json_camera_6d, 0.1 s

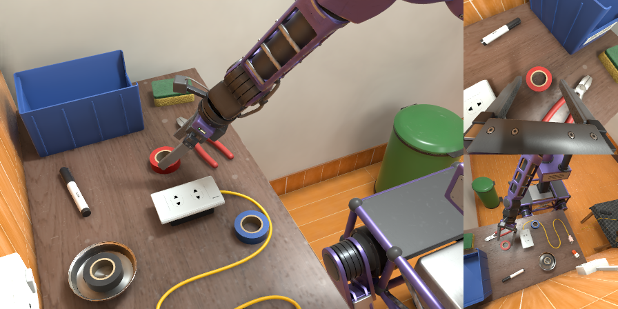R -120 -12 945, -61 45 65, 26 -67 70, 80. Camera 1414, -1 -71 -70
{"arm": {"position": [-0.120, -0.012, 0.945], "rotation": [-0.751, -0.592, -0.291, 0.257, -0.668, 0.698], "gripper": 0.080}}

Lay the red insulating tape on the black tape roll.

{"arm": {"position": [-0.127, -0.002, 0.954], "rotation": [-0.752, -0.592, -0.290, 0.257, -0.668, 0.698], "gripper": 0.080}}
